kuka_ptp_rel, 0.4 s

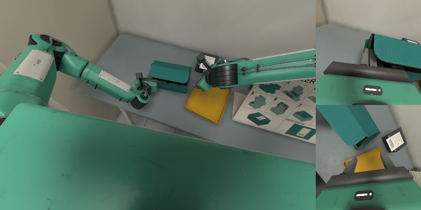R joints 101 35 -125 123 40 -54 46, 550 -102 175, 54 21 -82, 79 -46 40, 72. L joints 72 34 -125 112 -24 -86 124, 593 154 106, 98 -1 -22, -1 -100 3, 2. Torso joints 717. Base. Camera 117 12 687, 44 10 -89, 21 -98 0

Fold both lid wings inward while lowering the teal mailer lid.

R: PTP_REL {A1 4.57, A2 -13.68, A3 3.82, A4 -17.65, A5 41.40, A6 -5.11, A7 -43.14}
L: PTP_REL {A1 0.11, A2 0.04, A3 0.02, A4 0.21, A5 0.07, A6 -0.11, A7 -0.12}
L: GRIP(0.0)
SET_torso({t1 -1.1})
